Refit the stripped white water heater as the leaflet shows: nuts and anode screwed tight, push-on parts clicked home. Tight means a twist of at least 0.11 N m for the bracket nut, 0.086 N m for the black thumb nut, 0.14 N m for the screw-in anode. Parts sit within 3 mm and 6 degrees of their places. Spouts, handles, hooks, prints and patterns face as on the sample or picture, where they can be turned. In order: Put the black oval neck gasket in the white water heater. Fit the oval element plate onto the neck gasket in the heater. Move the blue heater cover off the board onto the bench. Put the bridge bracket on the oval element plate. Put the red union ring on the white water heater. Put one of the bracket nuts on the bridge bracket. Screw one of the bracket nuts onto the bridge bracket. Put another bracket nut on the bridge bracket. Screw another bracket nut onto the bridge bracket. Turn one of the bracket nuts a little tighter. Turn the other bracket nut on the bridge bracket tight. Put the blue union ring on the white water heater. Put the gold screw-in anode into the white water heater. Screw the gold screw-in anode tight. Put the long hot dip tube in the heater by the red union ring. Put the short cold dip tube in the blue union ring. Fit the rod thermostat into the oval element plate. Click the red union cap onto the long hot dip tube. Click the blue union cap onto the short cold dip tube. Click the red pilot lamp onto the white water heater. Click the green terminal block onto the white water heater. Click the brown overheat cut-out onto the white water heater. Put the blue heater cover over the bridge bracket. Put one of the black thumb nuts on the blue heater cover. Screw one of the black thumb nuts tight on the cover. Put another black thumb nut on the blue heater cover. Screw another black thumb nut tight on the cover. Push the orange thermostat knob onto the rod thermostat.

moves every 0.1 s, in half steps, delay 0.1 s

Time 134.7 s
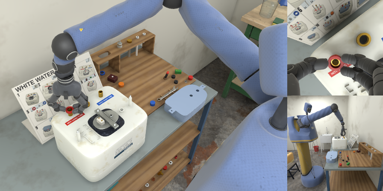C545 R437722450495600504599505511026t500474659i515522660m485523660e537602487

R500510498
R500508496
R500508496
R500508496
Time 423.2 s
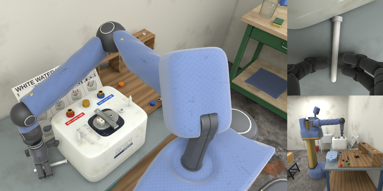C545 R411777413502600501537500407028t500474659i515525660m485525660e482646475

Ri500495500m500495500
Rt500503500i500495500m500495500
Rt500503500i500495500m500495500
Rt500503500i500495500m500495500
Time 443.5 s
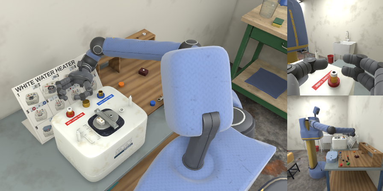C545 R438708456480501402402504520029t500474658i515525660m485525660e568680504

R509458511508500499500t500502500i500497500m500498500
R513462511516498497500t500503499i500498499m500498499
R510470507526498496500t500500501i500499501m500499501
R506482502532496496500t500502499i500498499m500497499
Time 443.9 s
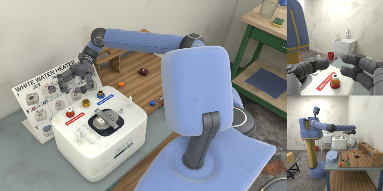C545 R440702459480508402402504520023t500477658i515522659m485522659e569673506

R504484500536496496500t500499501i500500501m500500501
R504486500538496496500
R508488499538496496500e488400501
R508486501538496496500e488408499
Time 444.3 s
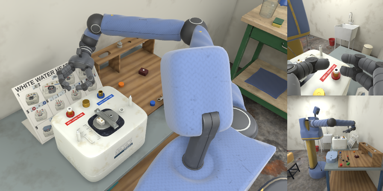C545 R441700460483533407402502519023t500476659i515522660m485522660e568654507

R508486501538496496500
R506488500538496496500
R506490500536496496500
R508490499536496494500
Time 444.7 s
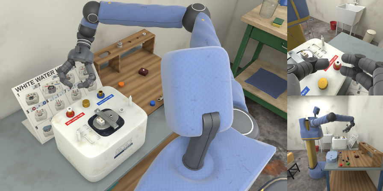C545 R443698462486557419401500517024t500476659i515523660m485522660e567638506

R510490501538496494500e487420487
R508490501538496496500e491408483
R508490499538496496500e487418481
R508490499538496496500e485424479
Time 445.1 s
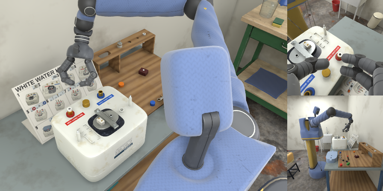C545 R445697463491579439401499514024t500476659i515523660m485522660e564618503

R508490501538496496500e486422477
R510490499536496496500e482430477
R510492499536496496500e480440477
R508494499538496496500e478434473
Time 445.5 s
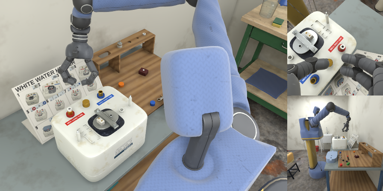C545 R447696464494591459401499511024t500476659i515523660m485522660e563606499

R508492499538496496500e474424466
R508492499536496494500e474432468
R508492499534498496500e474450474
R508494501530498496500e477462477
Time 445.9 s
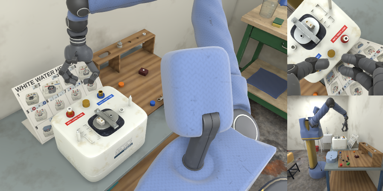C545 R449696466498599484400499508024t500476659i515523660m485522660e558591492

R506494500524498496500e479466479
R504496498516498497500e483470481
R502496496508498499500
hold
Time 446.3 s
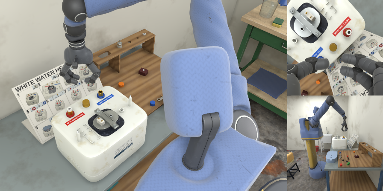C545 R450695467500600499400500507024t500476659i515523660m485522660e554582487

R500498498502500500500
R500498498
hold
B500496500
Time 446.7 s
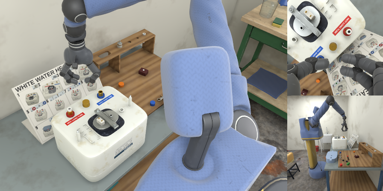C545 R450695467500600500400500507024t500476659i515523660m485522660e553581487

B500488499
B500479498
B500471496
B500464495
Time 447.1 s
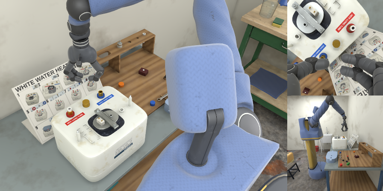C545 R457695473500600500400500508024t500476659i515523660m485522660e561582493

B500458495
B500454495
B500452495
B500451494
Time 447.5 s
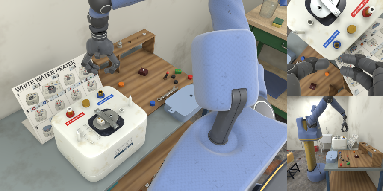C545 R473695488500600500400500509024t500476659i515523660m485522660e577582506

B500451494
B500453494
B500457495
B500462495
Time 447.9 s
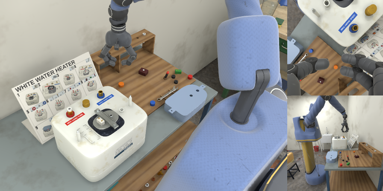C545 R489695502500600500401500511024t500476659i515523660m485522660e590581516

B500469496
B500477497
B500485498
hold
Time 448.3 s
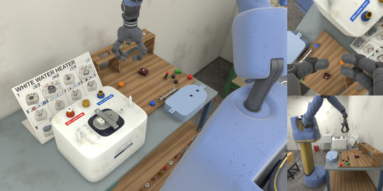C545 R500695511500600500401500512024t500476659i515523660m485522660e603581526

hold
hold
R502480498
R504466506
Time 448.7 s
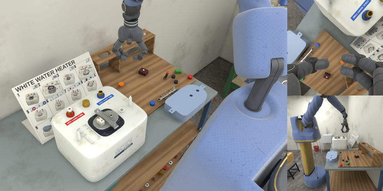C545 R500694511500600500401500512024t500476659i515523660m485522660e604581526

R508474532500496500500
R512494557500492500500
R513512579500490500500e519516511
R514522589500488500500e517518511
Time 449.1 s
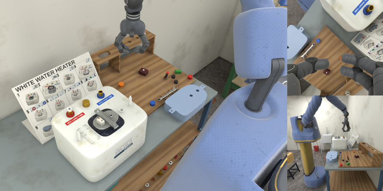C545 R502692520500600500400500508024t500476659i515523660m485522660e607581526

R514524593502488500500e513522513
R516524593502488500500e511522513
R518524593502486500500e507522514
R518524595502486500500e503524512
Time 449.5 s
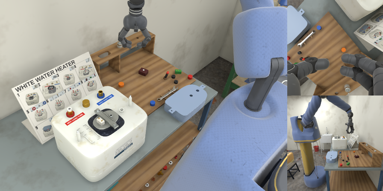C545 R505698544500600499400500497024t500476659i515523660m485522660e610586529

R516524595502488500500e499524512
R514524593502488502500e495522510
R516524593502488502500
R516524593502488500500
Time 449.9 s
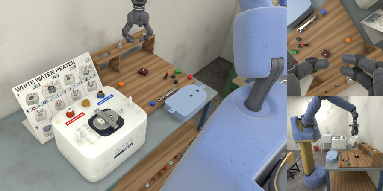C545 R508703562499600499401499489024t500476659i515523660m485522660e610589531

R516524595504488500500
R514524595504488500500e475524510
R516524593502488500500e471528510
R514522593502486500500e473548518
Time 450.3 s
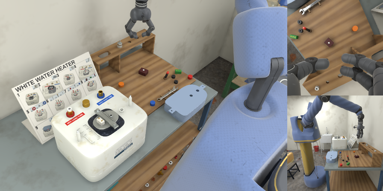C545 R512709584500600499402500480024t500476659i515523660m485522660e607593533

R514524593502486502500
R516526595502488502500
R516524593504488500500
R514522593504488500500e441562514
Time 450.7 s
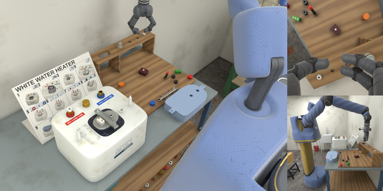C545 R516715605499600499405499470024t500476659i515523660m485522660e600602536

R512522593502488500500
R516526593502488500500
R513524585504488500500
R511522573504490500500
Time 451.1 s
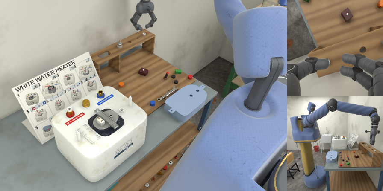C545 R520722628500600499408499460024t500476659i515523660m485522660e583616537

R505522548504494500500
R501522520
R502512502502498500500
R502502496
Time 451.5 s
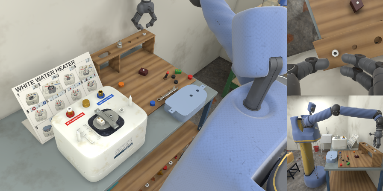C545 R521727636500600500409500458024t500476659i515523660m485522660e575623536

hold
R500498494
R502500494
R502514494
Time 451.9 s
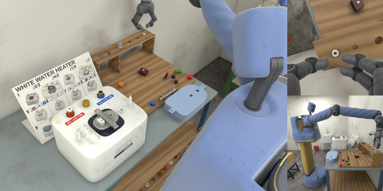C545 R520727636500600500410500457024t500476659i515523660m485522660e575624537

R502528494502502500500
R503534492e494544506
R503530492
R502528494
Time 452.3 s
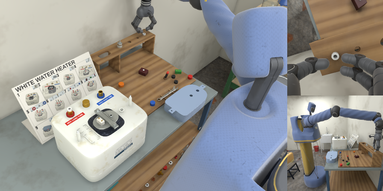C545 R521734635500600501409500458024t500476659i515523660m485522660e577628538

R500522494
R500510494
hold
hold
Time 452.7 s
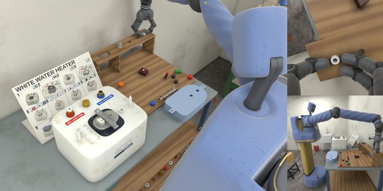C545 R520737636500600501409500458024t500476659i515522660m485522660e577630538

Rt500505500i500495500m500495500
R502498494
Rt500505500i500495500m500495500
Rt500504500i500495500m500495500
Ri500495500m500495500
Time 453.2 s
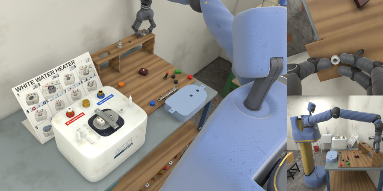C545 R520737635500600501409500458015t500481659i515518660m485518660e577630538

Rt500498500i500500499m500495500
Rm500495500
Rt500498499m500495500
Rm500495500
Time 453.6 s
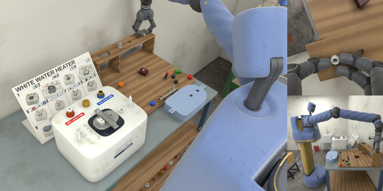C545 R520737635500600501409500458012t500480659i515517660m485512660e577630538

Rt500503499i500498500m500500499
Rt500505498i500496499m500499498
Rt500506498i500496499m500499498
Ri500496499
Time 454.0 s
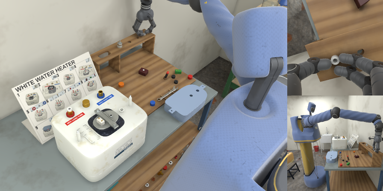C545 R520737635500600501409500458009t500482658i515516660m485509659e577630538

hold
Ri500495498m500499500
hold
Ri500494498
